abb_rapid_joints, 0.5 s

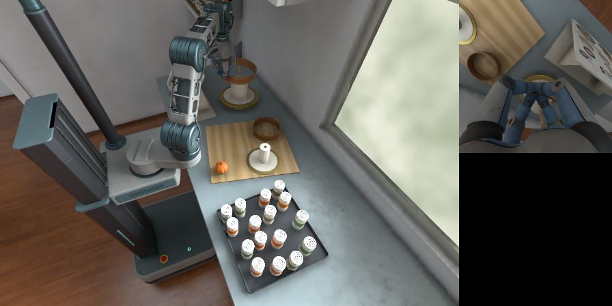R joints 24 -73 24 68 1 87 -31, 490 259 1087, 0 0 -100, 18 98 0, 5, tips 0 -13 154, 10 0 156, 0 10 158, -7 0 157. Torso joints 590. Base. Camera 178 -647 1683, 21 59 -78, 93 -36 -2
MoveAbsJ [23.6,-73.4,24.3,68.3,1.0,87.3,-30.9], vmax, fine, tool0;
g_MoveTo 5.0;
Set_thumb [0.0,-13.5,154.2];
Set_index [10.2,0.0,156.0];
Set_middle [0.0,10.5,157.7];
Set_ring [-6.6,0.0,157.2];
Set_torso [589.7];
Set_base [0.0,0.0,0.0];

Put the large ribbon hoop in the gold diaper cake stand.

MoveAbsJ [25.8,-75.1,21.5,73.8,-1.1,84.6,-29.8], vmax, fine, tool0;
g_MoveTo 0.0;
Set_thumb [1.0,0.5,146.2];
Set_index [-31.8,4.0,117.0];
Set_middle [0.0,-32.5,117.7];
Set_ring [34.3,0.0,120.3];
